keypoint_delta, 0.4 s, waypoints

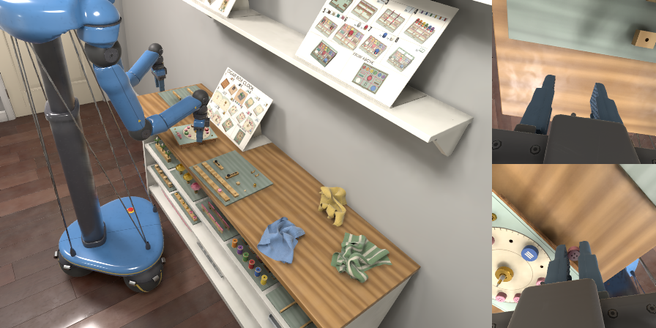R -133 993 1449, 0 100 0, -3 0 -100, 15. L -409 957 1890, 4 100 6, 55 3 -83, 44. Base. Camera 1862, 6 61 79, 100 -10 0

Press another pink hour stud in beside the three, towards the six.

R470511554501501486501501516 L500500500 B500500500
